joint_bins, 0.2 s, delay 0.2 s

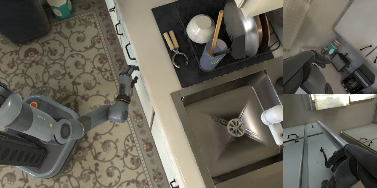R joints -5 27 -18 43 9 53 -16, 465 -445 39, 80 -21 -56, 56 58 59, 30, tips 17 23 124, 26 70 125, 6 70 124, -15 69 121. L joints 37 71 -23 118 -116 39 -76, 571 66 581, 27 -90 -34, -94 -32 12, 96, tips 17 13 122, 29 -106 124, 6 -107 125, -18 -107 121. Torso joints 805. Camera 72 -680 1407, 23 11 -97, 44 -90 0

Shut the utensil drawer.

115 127 133 148 125 121 124 99 128 124 128 128 132 128 128 133 128 127 133 128 127 129 129 129 128 127 128 255 128 128 128 128 128 128 128 128 128 128 128 128 128
